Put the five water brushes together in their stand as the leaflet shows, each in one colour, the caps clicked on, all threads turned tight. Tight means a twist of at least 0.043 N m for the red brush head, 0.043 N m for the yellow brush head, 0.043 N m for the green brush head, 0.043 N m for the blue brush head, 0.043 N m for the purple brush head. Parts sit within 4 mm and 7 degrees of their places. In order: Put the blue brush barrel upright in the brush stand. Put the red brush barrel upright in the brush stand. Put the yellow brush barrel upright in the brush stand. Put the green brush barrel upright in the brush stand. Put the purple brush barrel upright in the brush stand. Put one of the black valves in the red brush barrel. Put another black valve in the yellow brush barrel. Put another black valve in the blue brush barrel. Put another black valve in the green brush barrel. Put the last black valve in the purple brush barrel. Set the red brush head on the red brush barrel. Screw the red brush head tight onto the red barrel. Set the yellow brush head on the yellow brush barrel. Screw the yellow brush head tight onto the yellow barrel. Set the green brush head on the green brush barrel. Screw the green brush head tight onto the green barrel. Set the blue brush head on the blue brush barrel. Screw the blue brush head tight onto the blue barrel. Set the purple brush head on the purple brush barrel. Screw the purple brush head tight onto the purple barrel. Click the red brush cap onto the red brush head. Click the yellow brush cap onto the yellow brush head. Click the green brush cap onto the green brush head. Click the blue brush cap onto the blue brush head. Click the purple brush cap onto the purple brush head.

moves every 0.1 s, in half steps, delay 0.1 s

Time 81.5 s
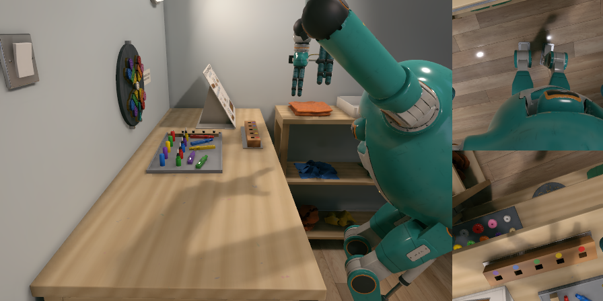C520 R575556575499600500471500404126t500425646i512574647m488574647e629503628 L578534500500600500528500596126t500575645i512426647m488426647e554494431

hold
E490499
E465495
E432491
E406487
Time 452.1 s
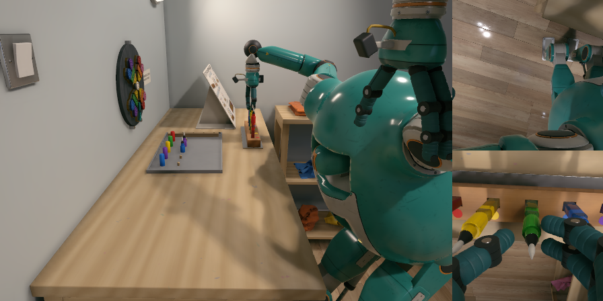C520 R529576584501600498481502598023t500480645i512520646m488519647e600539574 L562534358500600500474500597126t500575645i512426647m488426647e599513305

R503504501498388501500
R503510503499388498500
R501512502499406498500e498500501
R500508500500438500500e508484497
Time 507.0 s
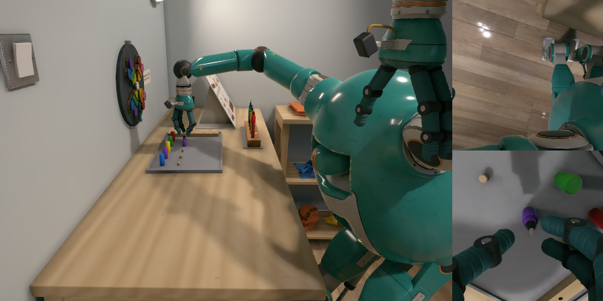C520 R461592550496600503428495570023t500480645i512520646m488520647e536527565 L562534358500600500475500597126t500575645i512426647m488426647e600513305

hold
R499502498t500496500i500503500m500503500
R497504499
R497508497
R497510499
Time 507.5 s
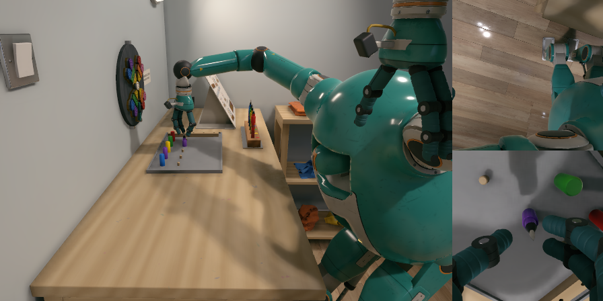C520 R461593549496600503429495570028t500477645i512521646m488522647e535526565 L562534358500600500474500597126t500575645i512426647m488426647e600513305

R500512500
R501512502
R500512500
R500512500
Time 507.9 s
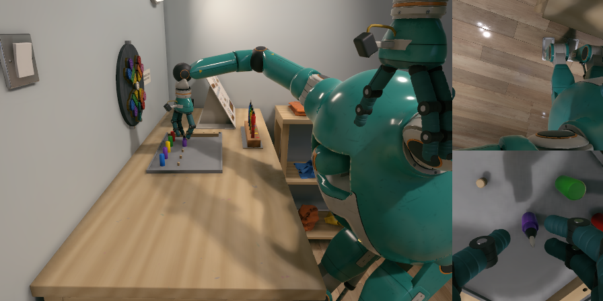C520 R461595549496600503429495570030t500476645i512522646m488523647e535527564 L562534358500600500474500597126t500575645i512426647m488426647e600513305

R502510499
R500510500
R500512500
R500512500
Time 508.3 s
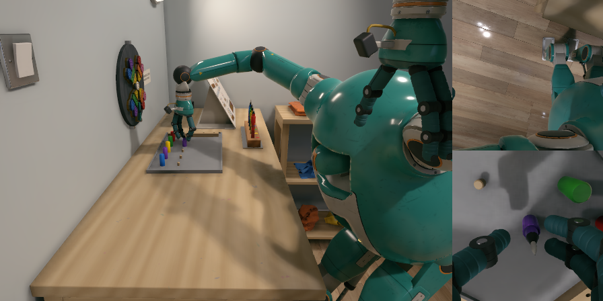C520 R461597549496600503429495570030t500476645i512523646m488523647e535527564 L562534358500600500474500597126t500575645i512426647m488426647e600513305

R500512500
R500512500
R500510500
R500506500
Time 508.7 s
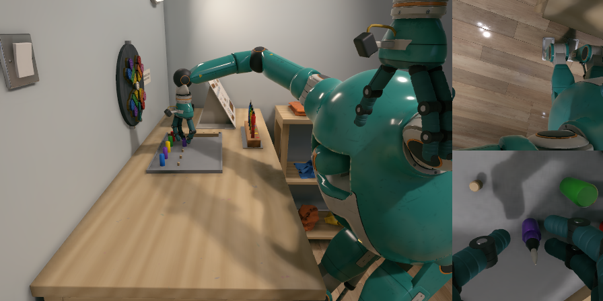C520 R461600549496600503429495570030t500476645i512523646m488523647e534527564 L562534358500600500474500597126t500575645i512426647m488426647e600513305

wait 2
Rt500502500i500497500m500497500
Rt500504500i500495500m500495500
Rm500495500
Rt500504501i500495500m500495500
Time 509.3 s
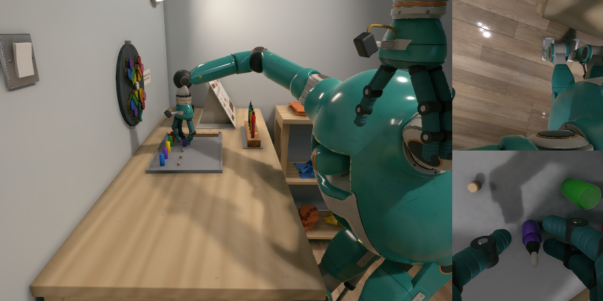C520 R461601549496600503429495570026t500478645i512520646m488520647e534527564 L562534358500600500474500597126t500575645i512426647m488426647e600513305

Rt500504501i500495500m500495500
Rt500504500i500495500m500495500
Rt500505500i500495500m500495500
Rt500505500i500495500m500495500
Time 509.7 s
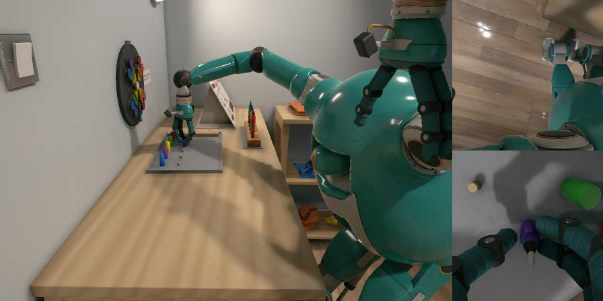C520 R461601549496600503429495570015t500483646i512514647m488515647e534527564 L562534358500600500474500597126t500575645i512426647m488426647e600513305

Rt500505500i500495500m500499500
Rt500500499i500495500
Rt500503499i500499500m500496499
Rt500507497i500496498m500492497
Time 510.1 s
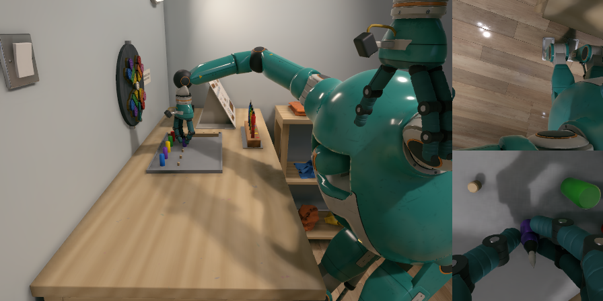C520 R461601549496600503429495570010t500485646i512510647m488514647e534527564 L562534358500600500474500597126t500575645i512426647m488426647e600513305

Rt500511496i500494497m500490496
R500490500
R500478500
R503462501
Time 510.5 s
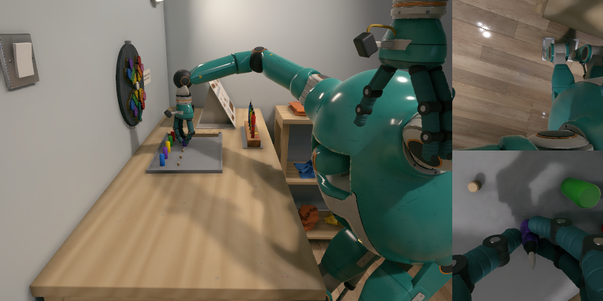C520 R461600549496600503429495570007t500487645i512509646m488513647e534527564 L562534358500600500474500597126t500575645i512426647m488426647e600513305

R506452506
R525448523
R544448542
R560450555
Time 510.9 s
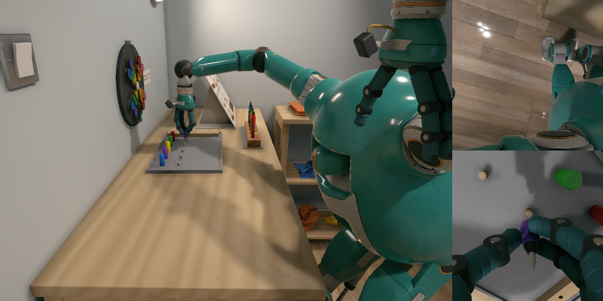C520 R463591551496600503429495570007t500487645i512509646m488513647e538527566 L562534358500600500474500597126t500575645i512426647m488426647e600513305

R566450560t500511496i500494497m500490496
R568448561t500512495i500493497m500489496e567518527
R568446561501500497500t500513494i500492496m500488495
R567444559i500493497
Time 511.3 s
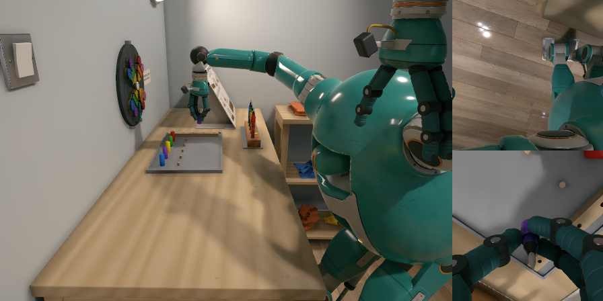C520 R477580564495600503429495570006t500487645i512508646m488513647e553532573 L562534358500600500474500597126t500575645i512426647m488426647e600513305

R564440556
R562436555t500512495m500487495e545496507
R562436555e544486504
R564440556e543484502
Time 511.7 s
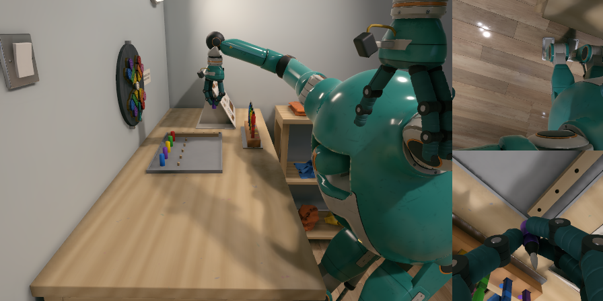C520 R491567576496600503428495570005t500488645i512507645m488513647e564534576 L562534358500600500474500597126t500575645i512426647m488426647e600513305

R567446557500502500500e545482501
R569458563e547486500
R573472568t500510496i500497499m500488495e549490500
R572492572t500508497i500499500m500489496e552498498
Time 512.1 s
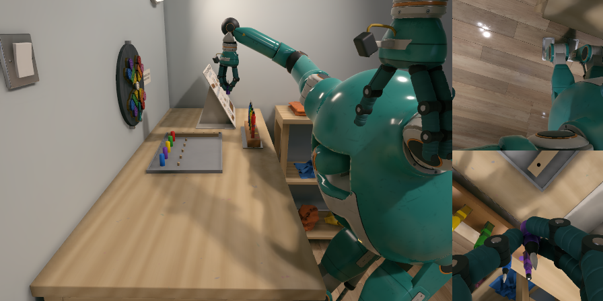C520 R506555589496600503429495570005t500488645i512507645m488513647e574531576 L562534358500600500475500597126t500575645i512426647m488426647e600513305

R573510574
R566528568i500498499
R557536560
R544542546
